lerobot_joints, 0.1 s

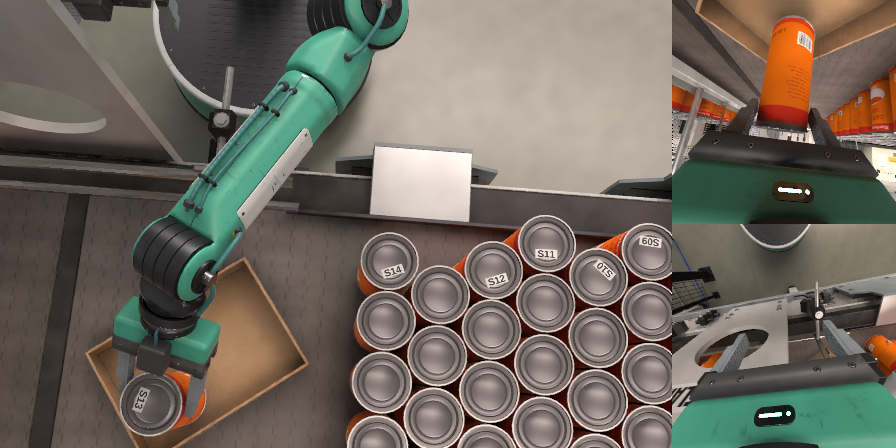R joints 101 24 -83 106 103 -98 84, 500 -31 268, 0 0 -100, 0 100 0, 110. L joints 77 3 -56 40 40 -55 20, 942 47 170, 71 -17 -69, 23 97 0, 74. Torso joints 690. Camera 901 261 1074, -20 -2 -98, -8 100 0
{"right_j1.pos": 101.4, "right_j2.pos": 23.8, "right_j3.pos": -83.4, "right_j4.pos": 106.4, "right_j5.pos": 103.1, "right_j6.pos": -97.6, "right_j7.pos": 84.1, "right_grip.pos": 100, "left_j1.pos": 76.7, "left_j2.pos": 2.6, "left_j3.pos": -56.1, "left_j4.pos": 39.7, "left_j5.pos": 40.5, "left_j6.pos": -54.7, "left_j7.pos": 20.1, "left_grip.pos": 68, "t1.pos": 689.5}

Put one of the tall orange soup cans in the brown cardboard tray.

{"right_j1.pos": 101.4, "right_j2.pos": 23.8, "right_j3.pos": -83.4, "right_j4.pos": 106.6, "right_j5.pos": 103.1, "right_j6.pos": -97.6, "right_j7.pos": 84.2, "right_grip.pos": 100, "left_j1.pos": 74.8, "left_j2.pos": 2.6, "left_j3.pos": -56.3, "left_j4.pos": 39.8, "left_j5.pos": 39.3, "left_j6.pos": -52.9, "left_j7.pos": 20.7, "left_grip.pos": 59, "t1.pos": 689.8}
